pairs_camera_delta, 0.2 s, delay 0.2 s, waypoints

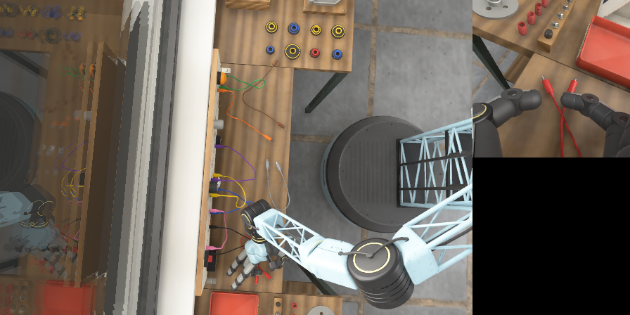R 105 404 1407, 14 80 58, -95 27 -13, 24, tips 0 -24 157, 30 125 157, 0 23 160, -30 125 157. Base. Camera 1467, 1 -9 -100

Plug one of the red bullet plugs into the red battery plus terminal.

position x=+6 y=+22 z=+24 rotation rx=-1.0 ry=-0.1 rz=+2.2 grip=+1 thumb thumb_x=+0 thumb_y=-1 thumb_z=+0 index index_x=+0 index_y=+0 index_z=+0 middle middle_x=+0 middle_y=+0 middle_z=+0 ring ring_x=+0 ring_y=+0 ring_z=+0 | base forward=+0 left=+0 turn_left=+0.0
